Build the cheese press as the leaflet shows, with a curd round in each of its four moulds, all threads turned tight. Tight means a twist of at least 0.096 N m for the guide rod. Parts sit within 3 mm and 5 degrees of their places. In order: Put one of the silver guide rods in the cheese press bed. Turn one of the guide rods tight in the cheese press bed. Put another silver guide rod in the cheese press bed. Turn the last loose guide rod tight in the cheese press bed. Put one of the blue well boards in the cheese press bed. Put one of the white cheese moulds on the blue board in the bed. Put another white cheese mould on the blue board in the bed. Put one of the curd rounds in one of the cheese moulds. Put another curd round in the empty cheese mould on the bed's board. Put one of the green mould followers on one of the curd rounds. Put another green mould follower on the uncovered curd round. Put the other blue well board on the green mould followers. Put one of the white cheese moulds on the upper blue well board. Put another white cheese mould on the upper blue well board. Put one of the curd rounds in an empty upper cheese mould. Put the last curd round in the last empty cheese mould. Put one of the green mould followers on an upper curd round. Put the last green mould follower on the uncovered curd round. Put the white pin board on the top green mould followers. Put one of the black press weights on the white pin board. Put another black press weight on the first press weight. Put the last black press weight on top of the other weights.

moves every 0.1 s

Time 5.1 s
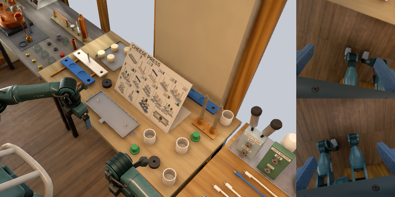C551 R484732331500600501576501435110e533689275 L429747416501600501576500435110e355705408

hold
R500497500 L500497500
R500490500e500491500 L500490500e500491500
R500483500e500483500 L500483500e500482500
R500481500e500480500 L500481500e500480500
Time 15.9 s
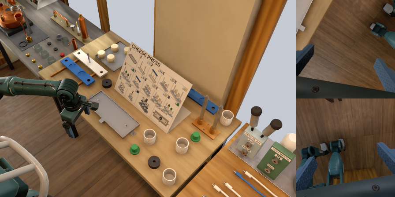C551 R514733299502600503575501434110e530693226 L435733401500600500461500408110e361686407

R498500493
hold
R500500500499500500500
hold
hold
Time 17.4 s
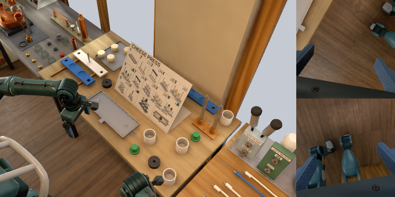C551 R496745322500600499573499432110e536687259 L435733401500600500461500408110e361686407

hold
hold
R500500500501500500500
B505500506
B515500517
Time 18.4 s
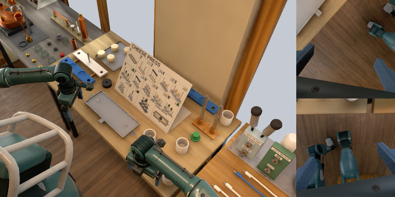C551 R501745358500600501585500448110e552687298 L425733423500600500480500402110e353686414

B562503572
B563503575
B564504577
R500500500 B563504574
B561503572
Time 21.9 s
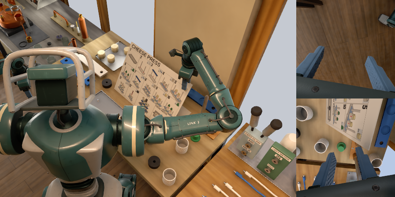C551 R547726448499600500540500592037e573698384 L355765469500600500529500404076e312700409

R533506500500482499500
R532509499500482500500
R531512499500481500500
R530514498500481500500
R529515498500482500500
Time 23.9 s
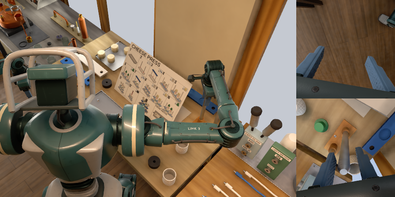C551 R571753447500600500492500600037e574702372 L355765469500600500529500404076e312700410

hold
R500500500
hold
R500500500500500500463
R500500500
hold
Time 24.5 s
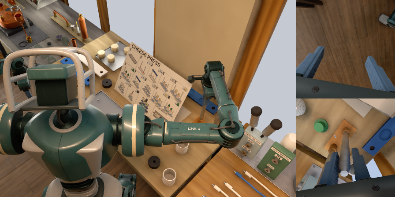C551 R571753447500600500492500600019e574702372 L355765469500600500529500404076e312700410

hold
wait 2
R500499500
R500492500
R500483500
R500471501
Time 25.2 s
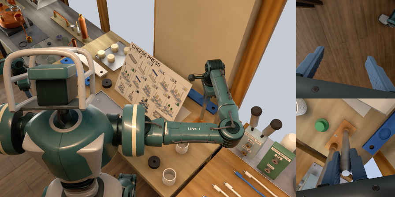C551 R572750447500600500492500600018e574702372 L355765469500600500529500404076e312700410

R499462500
R494463497
R486471493500498500500
R474477487500496500500
R463478482500495500500
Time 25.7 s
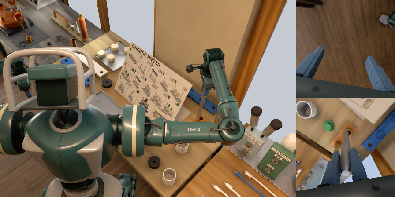C551 R565734444500600500489500599018e574702373 L355765469500600500529500404076e312700410

R456481481500494500500
R453484482500493500500
R451487486500492501500
R451490492500492501500
R450493499500493500500
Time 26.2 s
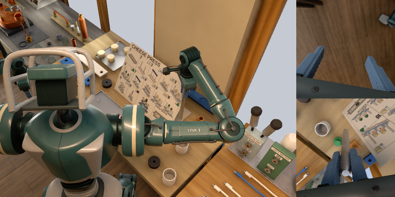C551 R540726436500600500476500597018e574700375 L355765469500600500529500404076e312700410

R449495505500492500500
R449498512500492501500e493487543
R449500517500492501500e490484547
R450501520500492500500e485484551
R451502522500493500500e480485552
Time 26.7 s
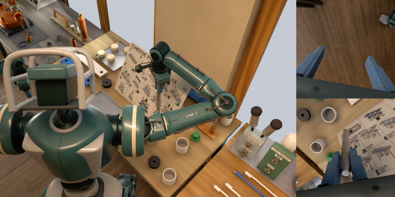C551 R513726442501600500462500592018e570693399 L355765469500600500529500404076e312700410

R451503524500493501500
R452504525500492501500
R452504525500492500500
R452504525500492500500
R453505525500493500500e463494539
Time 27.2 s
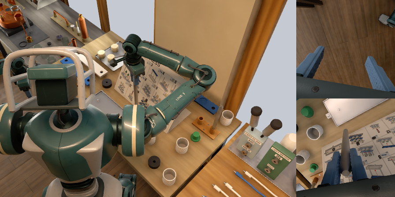C551 R486728456501600499448501586018e553689426 L355765469500600500529500404076e312699410

R454506525501493501500e462495534
R453507525501492501500e459498532
R453509526500492500500e458499529
R454510526500492500500e456501526
R454511526501492500500e456502522
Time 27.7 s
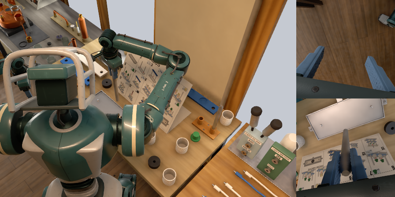C551 R461733469501600499437501577018e530688443 L355765469500600500529500404076e312700410

R454513525501492501500
R456515525501493501500
R457519525500492500500
R459521524500492500500
R465519520501494500500
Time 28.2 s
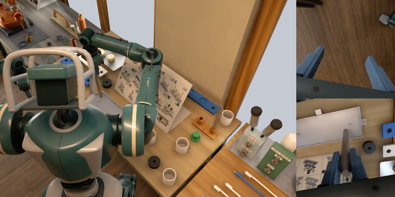C551 R437742482500600499426501567018e505693451 L355765469500600500529500404076e312700410

R474516515501495501500
R487509509
hold
hold
hold
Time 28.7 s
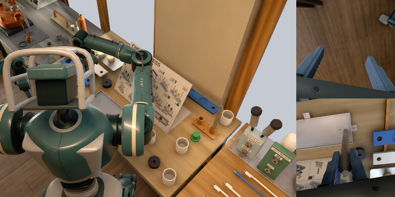C551 R430747486500600500423500564018e497696452 L355765469500600500529500404076e312700410

hold
R501499498
R503500497e503496500
R504500496
R505500496
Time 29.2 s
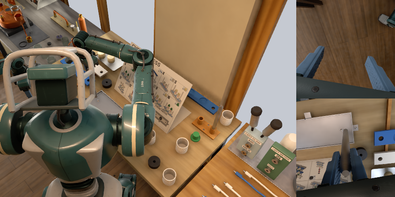C551 R432747485500600500423500564018e499695452 L355766469500600500529500404076e312700410

R504500495
R504500495
R503500496
R503501497
R502503498
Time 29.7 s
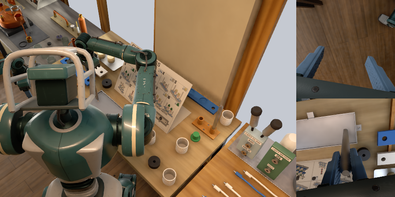C551 R433748483500600500423500564018e502695452 L355765469500600500529500404076e312700409

R502504498
R501504498
R501504498
R501504499
R501504500
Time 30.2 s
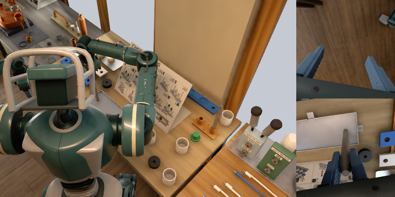C551 R434751482500600500423500564018e503697452 L355765469500600500529500404076e312700409

R500504500
R500499500
hold
hold
hold
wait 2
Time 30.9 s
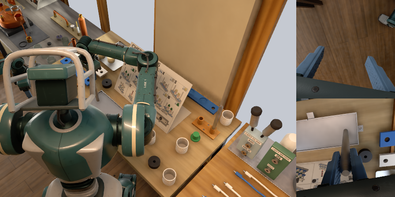C551 R434751482499600500423499564018e503697452 L355765469500600500529500404076e312700410

R500499501500522499500
R500499501500544499500
R500499501499552499500e497496500
R500499500499553499500
R500499500499553499500
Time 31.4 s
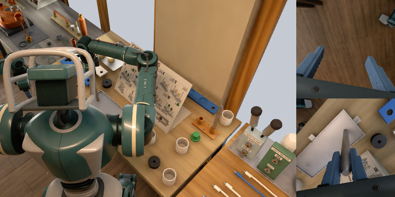C551 R434751482499600500484500599018e503696452 L355765469500600500529500404076e312700410

R500499500499553500500
R500499500499553500500e499496500
R500499500499553500500
R500499500499553500500
R500499499499553500500
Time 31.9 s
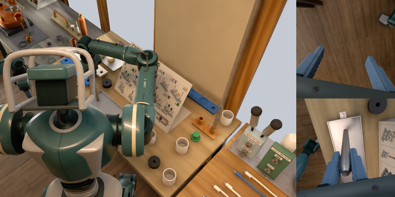C551 R434751482499600500574501567018e503695451 L355765469500600500529500404076e312700409

R500499499499553500500e499495500
R500499499499552500500
R499499499499552500500
R499499499499553500500
R499499499499553500500e500495499
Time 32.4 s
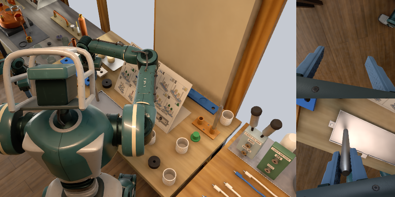C551 R434751482499600500596501474018e503694451 L355765469500600500529500404076e312700410

R499499500500553500500
R499499500500553500500
R499499500500552500500e500494499
R499499500500552500500
R499499500500550500500
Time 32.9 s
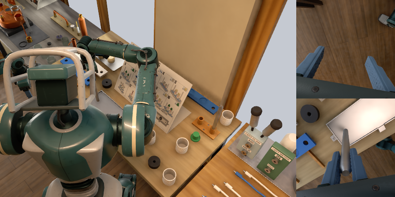C551 R434751482499600500530501405018e503691451 L355765469500600500529500404076e312700410

R499499500500535500500
R499499500500519500500
R499499500500511500500
R499499500500510500500
R499499500500510500500
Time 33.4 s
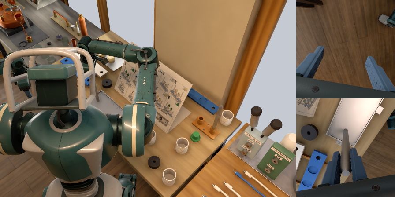C551 R434751482499600501489501401018e503691451 L355765469500600500529500404076e312700410

R499499500500509500500e497491499
R497499499499509500500e493479497
R496500497499508499500e483455490
R499499499500509499500e475443484
R500499501500511500500e477457484
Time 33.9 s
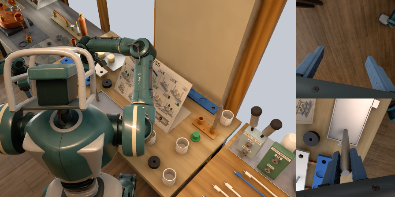C551 R434751482499600500471500404018e497675447 L355765469500600500529500404076e312699410

R500499501500508500500
Re493492496
R500499501500501500500
hold
R500499501500500500510
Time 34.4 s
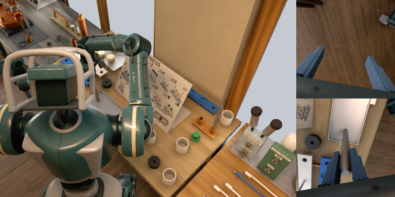C551 R434751482499600500464500407018e494669445 L355765469500600500529500404076e312700409

R500500501501486499509
R500501500501464499500
R500501499500450500500
R500500500499446500500e508511505
R500500500499446500500
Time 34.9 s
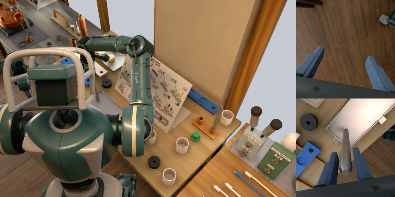C551 R434751482499600501528501404027e497673447 L355765469500600500529500404076e312700410

R500500500500446500500e506510504
R500501500500446500500
R500501500500446500500e504509503
R500500500500446500500
R500500499500446500500
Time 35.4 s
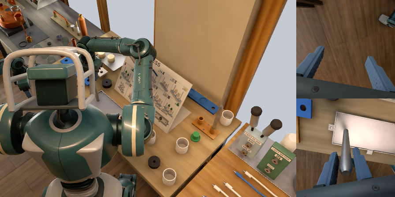C551 R434751482499600501596501474027e500679448 L355765469500600500529500404076e312699410

R500500500499446500500e503509502
R500500500499447500500
R499500500500447500500e502506501
R500500500500446500500
R500500500500446500500
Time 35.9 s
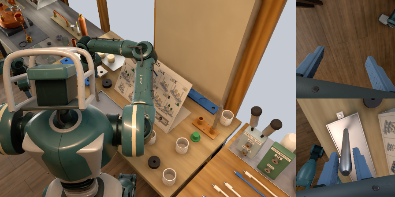C551 R434751482499600500573501568027e501683450 L355765469500600500529500404076e312700410

R500500500500446500500e502506501
R500500500500447500500
R500500500500446500500
R501501500500447500500e501505501
R500500500500446500500
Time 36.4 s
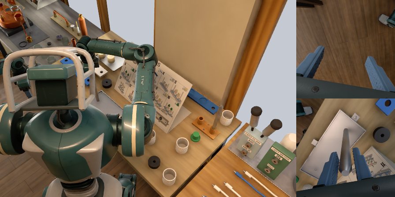C551 R434752482500600500481500598027e502687450 L355765469500600500529500404076e312700409

R499499500500446500500
R500500500500446500500e501504501
R500501500500446500500
R500500500500446500500
R500500500500446500500e502503500
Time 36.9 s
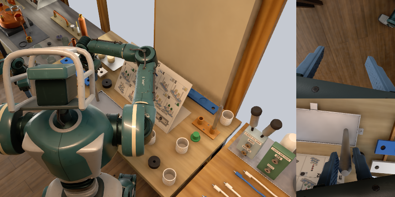C551 R434751482500600501406500535027e502690451 L355765469500600500529500404076e312699410

R500500500500447500500
R500500500500447500500
R500500500499446500500e501503500
R500500500499446500500
R499500500500446500500
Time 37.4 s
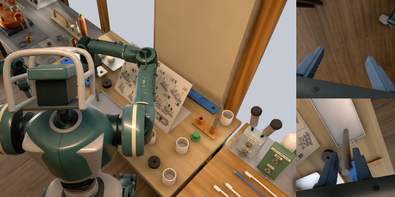C551 R434751482500600501421500439027e503692451 L355765469500600500529500404076e312700410

R500500500500460500500
R500500500500482500500
hold
hold
R500500500500523500473e500494499
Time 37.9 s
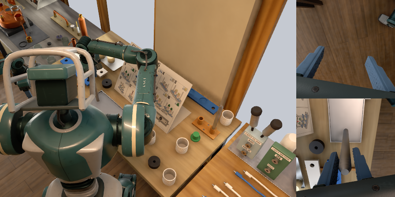C551 R434751482500600501447501415027e503693451 L355765469500600500529500404076e312700409

R500500500500546500500
R500500500500555500500
R500500500500555500500e498496500
R500500500500555500500
R500500499500555499500e498493499
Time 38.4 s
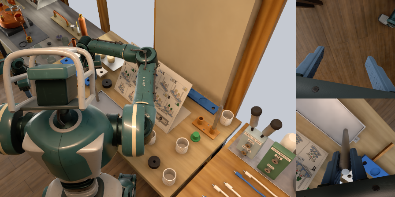C551 R434751482499600500400499495018e503691451 L355765469500600500529500404076e312700410

R500500499500555499500
R500501499500555499500
R500500499500555499500e496495500
R499501500500555499500
R499501500500554499500e497494499
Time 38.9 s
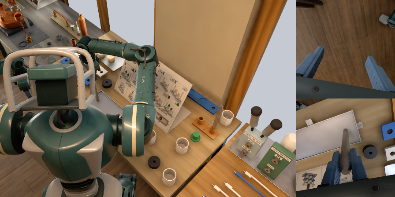C551 R434751482499600500445499583018e502688451 L355765469500600500529500404076e312700410

R499501500499555499500
R499501500499555499500e496494499
R499501500499555499500
R499501500499555499500e496494499
R499501500499555500500
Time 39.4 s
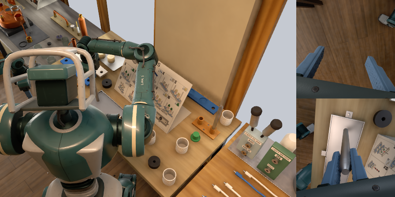C551 R434752482499600500544500590018e502685450 L355765469500600500529500404076e312700410

R499501500499555500500e497491498
R499501501499555500500
R499501501500555500500
R499501501500556500500e497493498
R500501501500555500500
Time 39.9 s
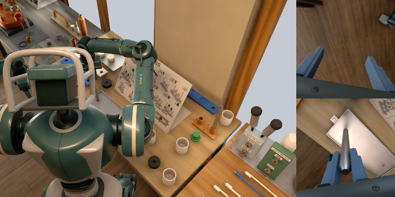C551 R434752482499600500600501508018e500681449 L355765469500600500529500404076e312700410

R500501501500555500500e496492498
R500501501500555500500
R500501501500556500500e495490497
R501501501500555500500
R501501501500554500500e494488496
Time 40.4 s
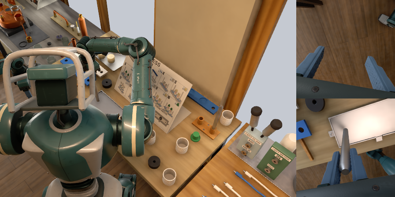C551 R434752482499600501558501418018e498676448 L355765469500600500529500404076e312700410

R501501501500555500500
R501501501500554500500
R501500501500544499500
R501500501500533499500e493492496
R501501500500527499500e485481490
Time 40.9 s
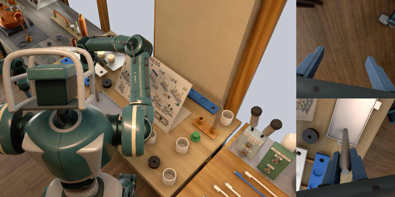C551 R434752482499600501475500403018e495671445 L355766469500600500529500404076e312700410

R501501500500525499500e469468481
R502500500500517499500e472474483
R502500501
hold
hold
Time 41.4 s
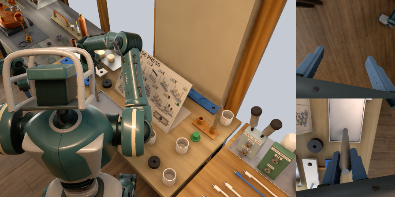C551 R434752482499600501451500413018e486662440 L355765469500600500529500404076e312700410

R500500500500500500500
hold
hold
hold
R501500500500476499510e511509507
R502500500500453499509
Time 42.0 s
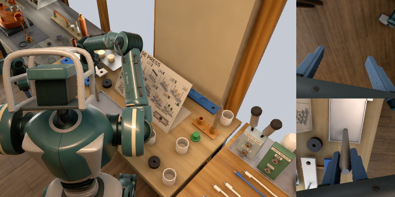C551 R434752482499600501463501407021e488663441 L355765469500600500529500404076e312700410

R501500501500445500500
R500500500500445501500
R499500500500445501500e510511506
R500501500500445500500
R499500500500445500500
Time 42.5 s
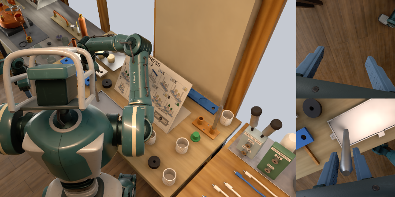C551 R434752482499600501561502421027e495670445 L355765469500600500529500404076e312699410

R500500500500445500500e507511505
R500500500500445500500
R500500499500445500500e505510504
R500500500500445500500
R500501500500445500500e503510503
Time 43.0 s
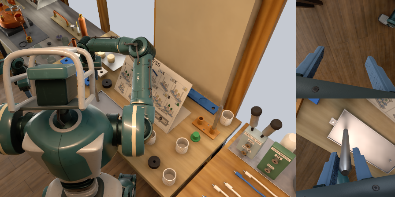C551 R434752482499600500599501513027e499677448 L355765469500600500529500404076e312699410

R500500500500445500500
R499500499499446500500
R500500500500446500500e502508503
R500501500500446500500
R500500500500445500500e501507502
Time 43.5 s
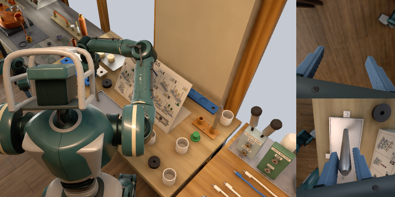C551 R434752482499600500539501592027e500682449 L355765469500600500529500404076e312699410

R500500500500445500500
R500499500500446500500e502506501
R500500500500445500500
R500501500500445500500e502506501
R500500501500445500500
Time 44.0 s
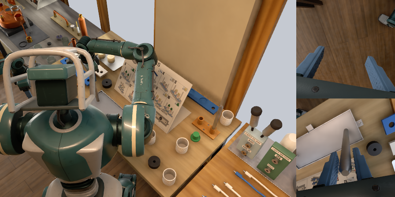C551 R434752482500600500440500580027e501686450 L355765469500600500529500404076e312700410

R500500500500445500500e502505501
R500500500500445500500
R500500500500445500500e501505501
R500501500500445500500
R500500500500445500500e501505501
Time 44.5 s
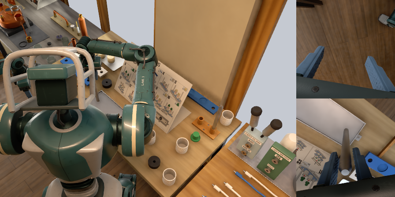C551 R434752482500600501401500489027e502689451 L355766469500600500529500404076e312700410

R500500500500445500500
R499500500500445501500e503503500
R500500500499449500500
R500500500500468500500
R500500500500489500500
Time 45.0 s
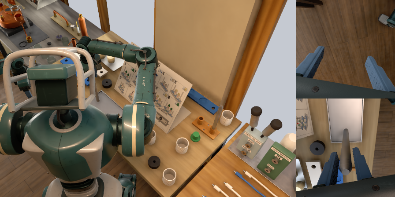C551 R434752482500600501446501416027e503691451 L355765469500600500529500404076e312700410

R500500500
hold
R500500500500504500473
R500500500500523500500
R500500500500543500500e499494499
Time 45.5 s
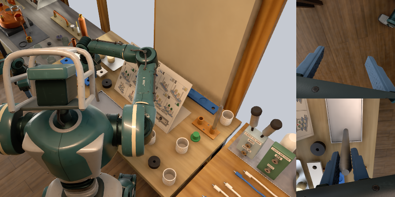C551 R434752482500600501436500424018e503691451 L355765469500600500529500404076e312700410

R500500500500553500500
R500500500500555499500
R500500500500555499500e498494499
R500500500500555499500
R500500500500555499500e497493499
